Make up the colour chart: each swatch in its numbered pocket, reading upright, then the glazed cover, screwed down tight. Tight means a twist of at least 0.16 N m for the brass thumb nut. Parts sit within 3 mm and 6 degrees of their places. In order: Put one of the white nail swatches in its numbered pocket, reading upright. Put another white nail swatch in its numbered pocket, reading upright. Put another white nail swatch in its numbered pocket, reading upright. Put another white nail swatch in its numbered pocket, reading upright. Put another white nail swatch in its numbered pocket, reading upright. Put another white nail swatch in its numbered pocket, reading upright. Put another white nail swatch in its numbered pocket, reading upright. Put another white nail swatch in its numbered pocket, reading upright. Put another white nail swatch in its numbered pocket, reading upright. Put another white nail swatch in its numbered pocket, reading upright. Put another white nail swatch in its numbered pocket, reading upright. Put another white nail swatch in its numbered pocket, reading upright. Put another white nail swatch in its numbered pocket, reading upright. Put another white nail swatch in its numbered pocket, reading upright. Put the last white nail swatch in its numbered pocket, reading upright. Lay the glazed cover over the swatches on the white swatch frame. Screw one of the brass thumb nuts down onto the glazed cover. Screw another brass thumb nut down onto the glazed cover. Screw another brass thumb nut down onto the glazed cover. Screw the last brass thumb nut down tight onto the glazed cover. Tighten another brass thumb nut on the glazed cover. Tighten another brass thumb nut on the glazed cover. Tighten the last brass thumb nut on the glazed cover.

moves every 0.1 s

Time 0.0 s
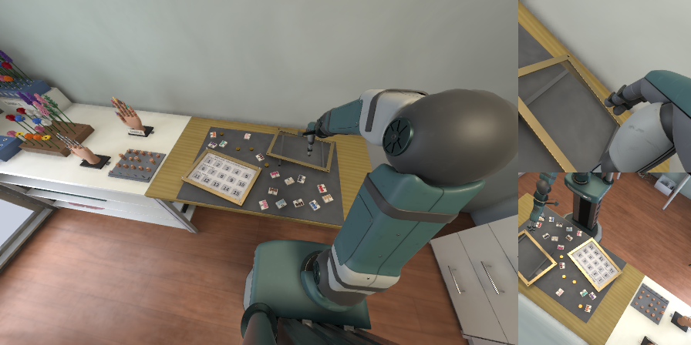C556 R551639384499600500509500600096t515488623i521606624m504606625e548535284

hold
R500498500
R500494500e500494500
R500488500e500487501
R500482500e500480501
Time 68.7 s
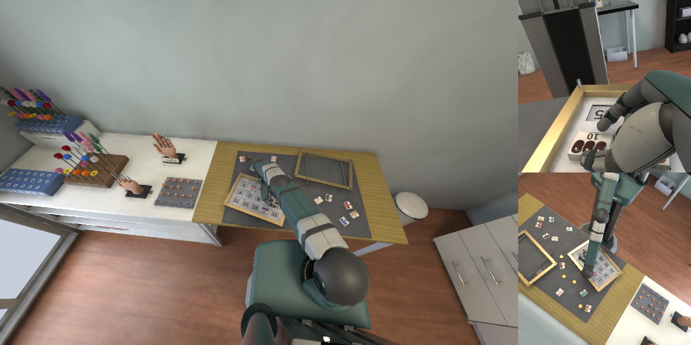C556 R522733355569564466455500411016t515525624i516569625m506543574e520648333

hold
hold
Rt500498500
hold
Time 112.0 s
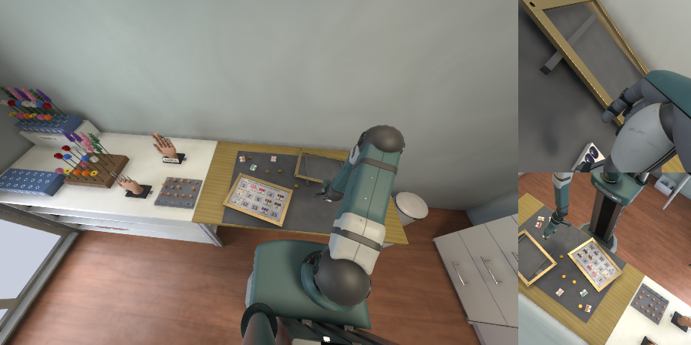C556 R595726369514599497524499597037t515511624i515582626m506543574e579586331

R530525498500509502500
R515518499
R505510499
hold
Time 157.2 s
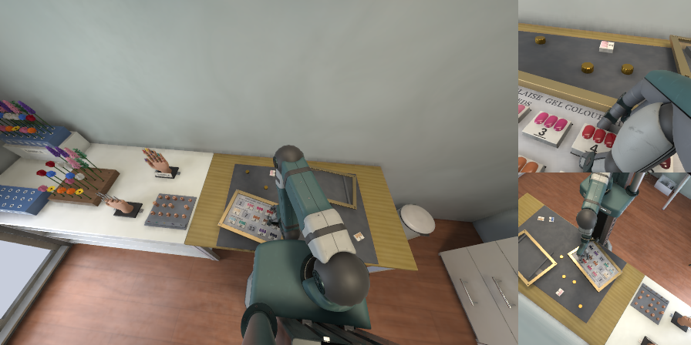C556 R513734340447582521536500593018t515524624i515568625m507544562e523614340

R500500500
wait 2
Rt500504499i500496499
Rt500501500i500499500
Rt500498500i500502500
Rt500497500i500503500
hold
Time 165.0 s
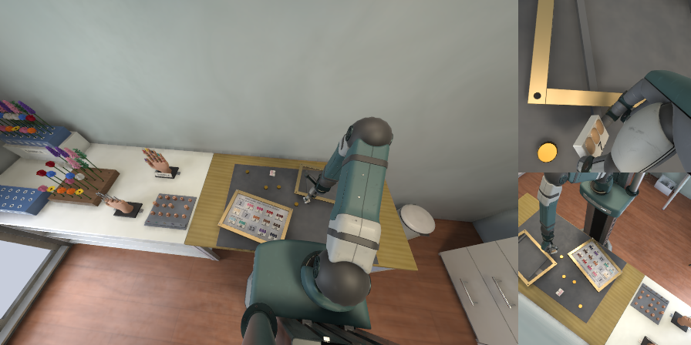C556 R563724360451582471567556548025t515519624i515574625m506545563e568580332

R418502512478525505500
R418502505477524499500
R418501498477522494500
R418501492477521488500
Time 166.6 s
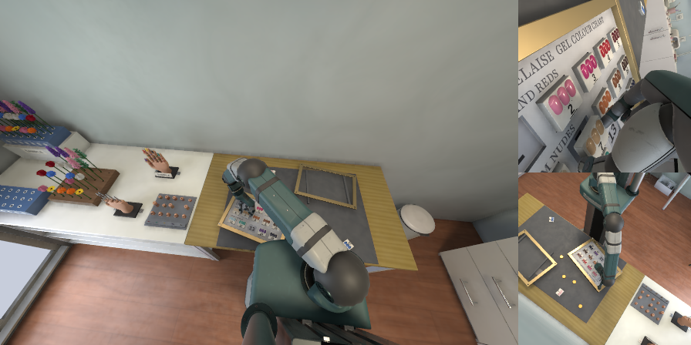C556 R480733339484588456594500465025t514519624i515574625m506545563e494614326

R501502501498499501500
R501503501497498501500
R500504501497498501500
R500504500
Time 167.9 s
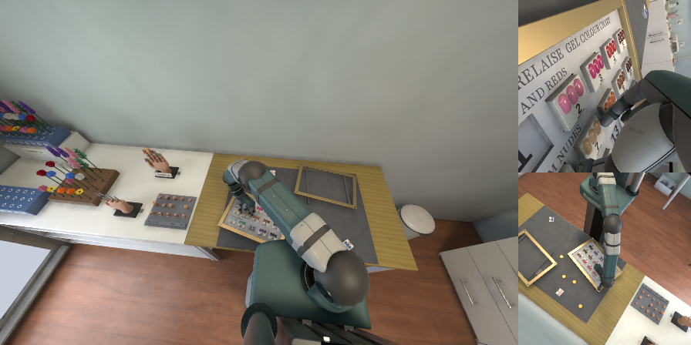C556 R480734339484587453595500468029t514517624i515577625m506545563e494617326

hold
Ri500501500
hold
Rt500498500
hold
R500498500
R500495500t500498500
R500493500
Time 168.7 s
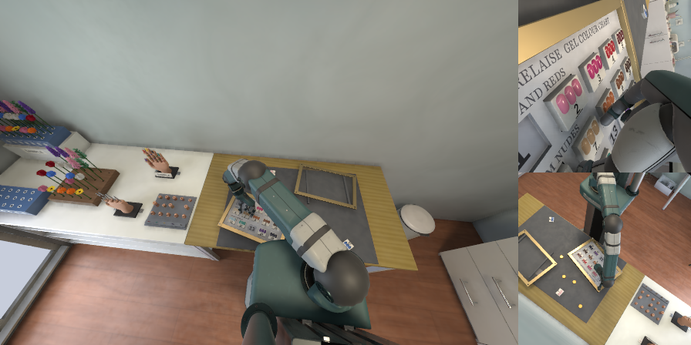C556 R480733339484587453595500468031t514515624i515578625m506545563e494616326

R500493500t501500500m500499505
R500495500m500498507
Rm500499509
hold
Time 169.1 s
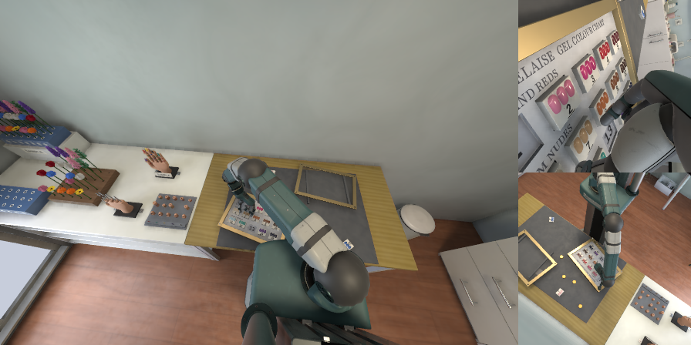C556 R480731339484587453595500468031t515515624i515578625m506543570e494615326

Rm500501504
R501498500t500499500i500502500
R503491501500500501500m500500502
R509483504501501503500m500500501
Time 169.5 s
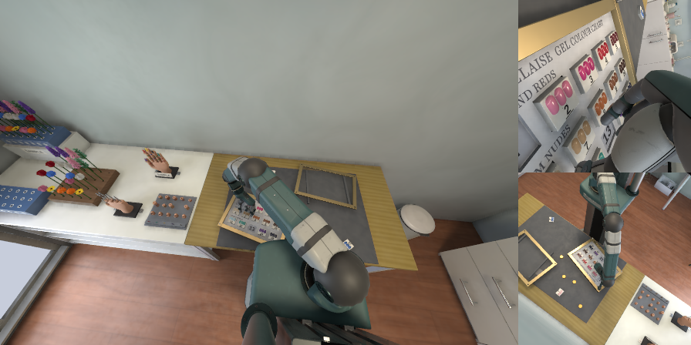C556 R480730339483586452595500468032t515514624i515579625m506544574e494613326

R527480513502501510500
R548483522503501518500
R569491527506500524500
R583497525510499526500
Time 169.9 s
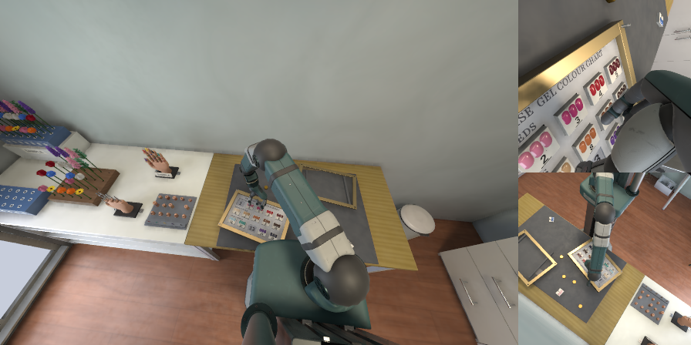C556 R497724348464582457592523467033t515514624i515580625m506543574e510597333

R588500518514497524500
R587500510518495521500
R585500502521493516500
R583500495522492512500
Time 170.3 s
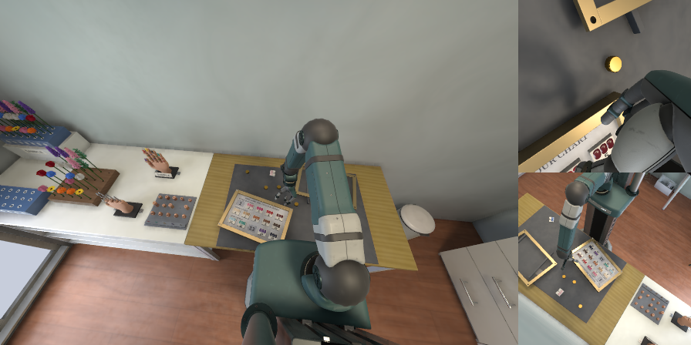C556 R533723354441575471581556482033t515514624i515580625m506543574e542584337

R580500487522491507500
R577500481523490502500
R574500474522489497500
R572499467521489493500
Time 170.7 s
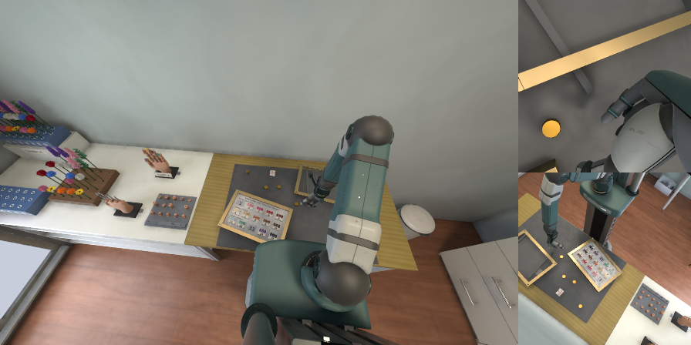C556 R566723348440579487578562511033t515514624i515580625m506543574e570578331

R568499461519488489500
R564499455517488484500
R559499449513487481500
R554499444510488478500
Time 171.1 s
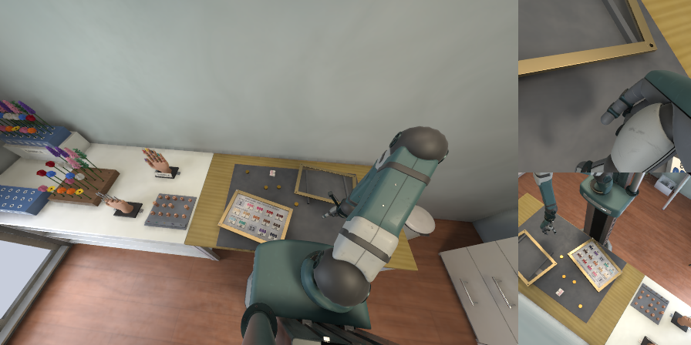C556 R590723334454589497583544535033t515514624i515580625m506543574e592576318

R548502439506488475500
R541506438502489473500
R531516445499491476500
R521525455497494480500
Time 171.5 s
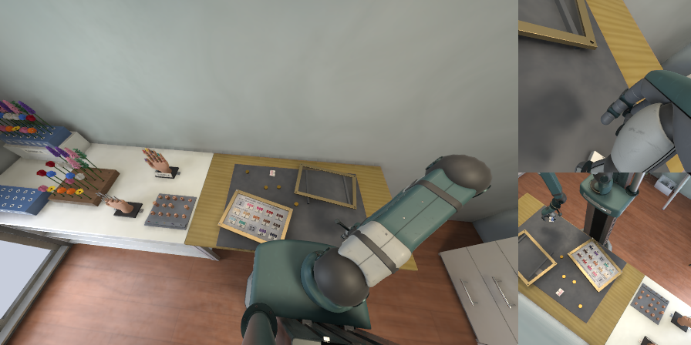C556 R611725309491600499585509552033t515514624i515580625m506543574e611585304

R511526472497497488500
R505521486498498494500
R502512496
R500504498500500499500
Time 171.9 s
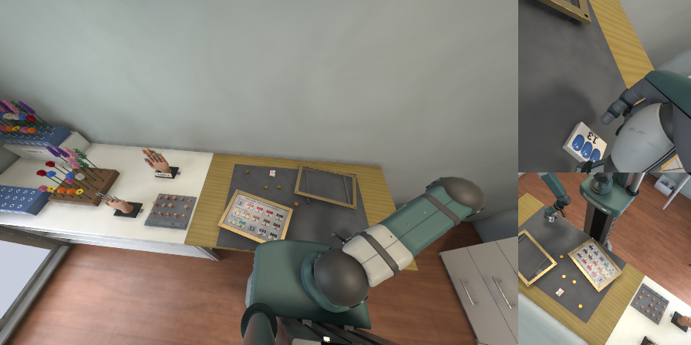C556 R614734301502600496584500555033t515514624i515580625m506543574e618598300

hold
R500500500
R500502500t500506500i500494500
R501507500t501502500i501496500
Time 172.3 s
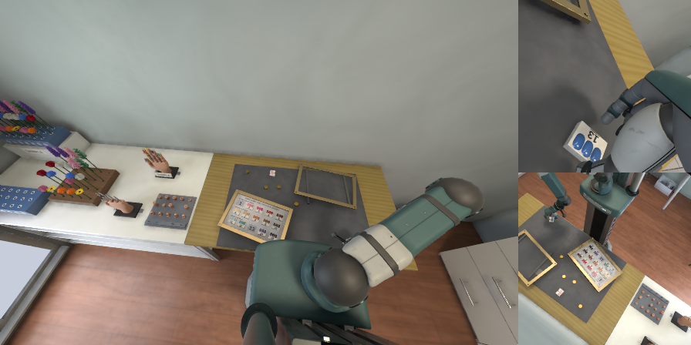C556 R614734301502600497584500554032t515515624i515579625m506543574e618599300

R501511500t501506500i501495500m500500499
R501509500i500495500m500500501
Rt500505500m500500501
Ri500495500
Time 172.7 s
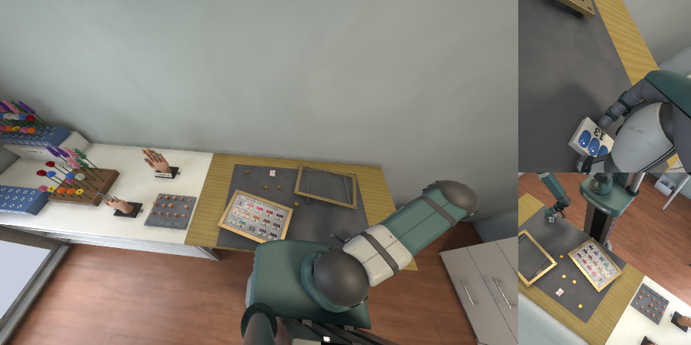C556 R615737301502600497584500554023t515520624i515572625m506543575e619602300

Rt500503500i500495500
Rt500503500
R500500500501502501500t500504500
R500500499506511503500t500502500i500497500m500500499
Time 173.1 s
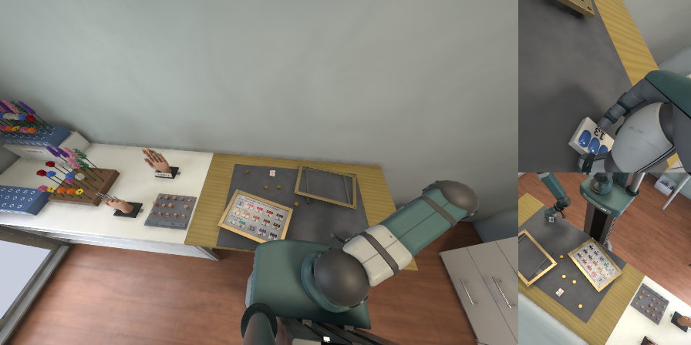C556 R615737301502600497584500554019t515523624i515569626m506543575e619602300

R501500497513521506500t500505499i501493498m500500497
R501500496520531507500t500506499i501491498
R500501495526536506500t501509499i501490498m500500497
R499502494530537503500t501509498i501492498m500500497
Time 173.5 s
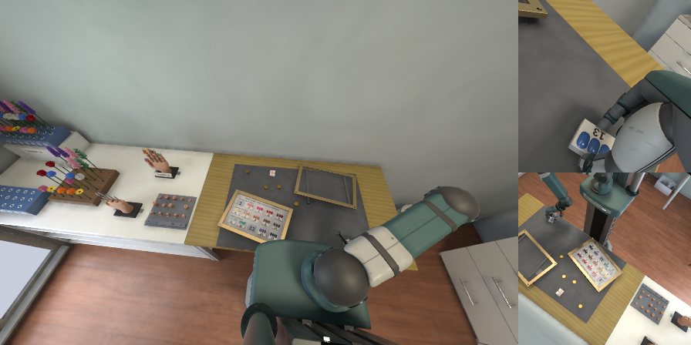C556 R615737301497597523598499517018t515523624i515567625m506543572e621606297

R497503494532535501500m500500497
R497503495530528498500m500500497
R497503495525521496500
R498502497516512496500m500500497
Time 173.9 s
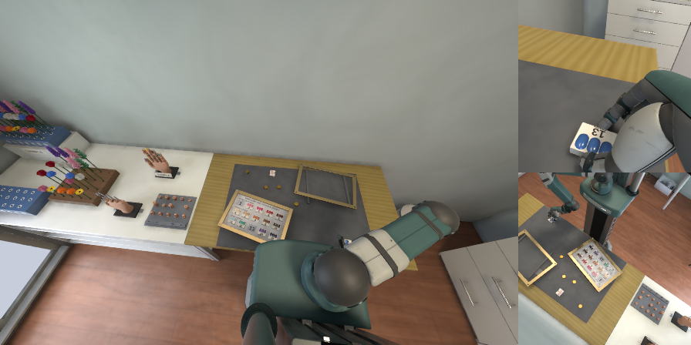C556 R614737300514580558597500477017t515524624i516568625m506543568e623623294

hold
Rm500500497
hold
Rt501506499i501493499m500500498
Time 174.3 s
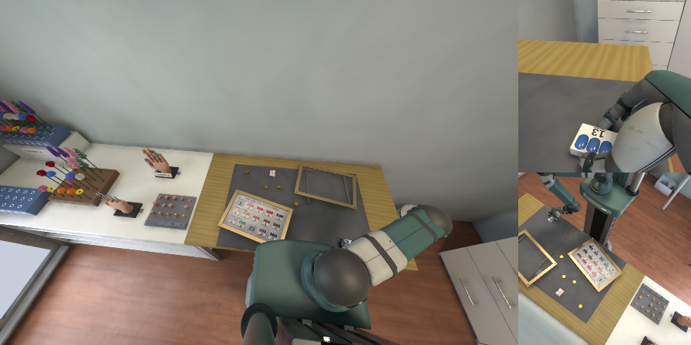C556 R614737300517576562596500473017t515524624i516568625m507544565e623627294

Rt500502500i500498500m500500501
R500500500t500499500i500501500
Rt500497500i500503500
Rt500495500i500505500
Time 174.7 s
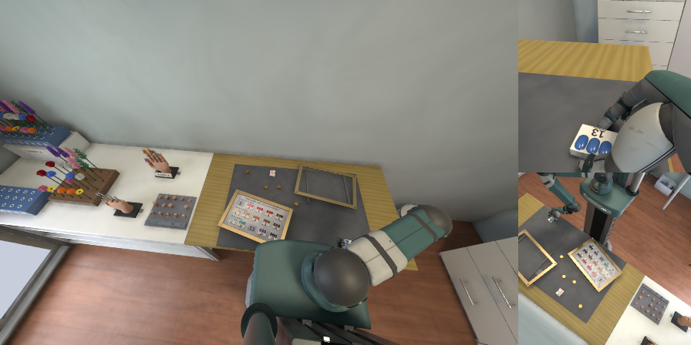C556 R614737300517576562596500473021t515521624i515570626m507544566e623627294

Rt500488500i500514500m500500504
Rt500490500i500511500m500500506
Rt500494500m500500506
Rm500500504
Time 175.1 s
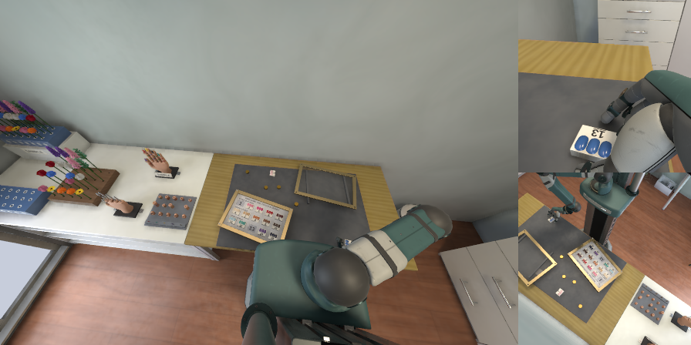C556 R614737300517576562596500473036t515512624i515582626m507543572e623627294

Rm500500503
R500498500
R500492500499499499500
R500484500497497498500
R501481501489491496500
